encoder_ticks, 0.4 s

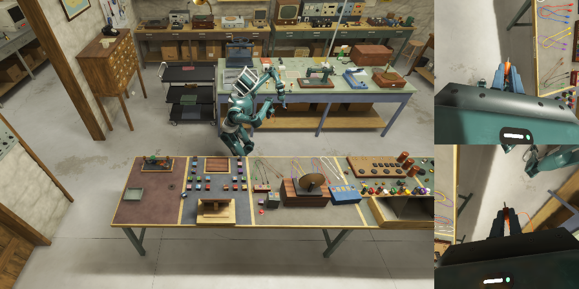R joints 121 37 -90 122 -62 83 -153, 325 -71 1123, 7 16 -98, -85 53 3, 11. L joints 133 42 -107 115 -75 71 73, 442 112 1154, 40 -18 -90, 0 -98 19, 11. Torso joints 393. Base. Camera 519 -1869 2500, -27 66 -71, 93 36 -2
3430,2473,1022,3434,1346,2994,309,11,3566,2524,831,3352,1199,2858,2883,11,393,0,0,2048

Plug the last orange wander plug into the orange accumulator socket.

3429,2473,1022,3432,1346,2994,308,0,3565,2523,830,3350,1199,2857,2881,0,393,43,14,1984
